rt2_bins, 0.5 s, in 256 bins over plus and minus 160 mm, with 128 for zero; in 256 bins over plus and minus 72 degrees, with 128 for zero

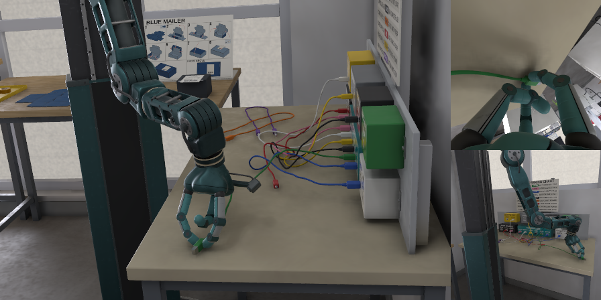R 465 120 12, 36 -27 -89, 71 -54 45, 21, tips 0 29 105, 12 7 150, -11 6 150. Base. Camera 1477 -35 554, -92 20 -33, 23 97 -7

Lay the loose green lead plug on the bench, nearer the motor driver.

0 125 129 153 117 114 139 244 128 128 128 128 128 128 128 128 128 128 128 128
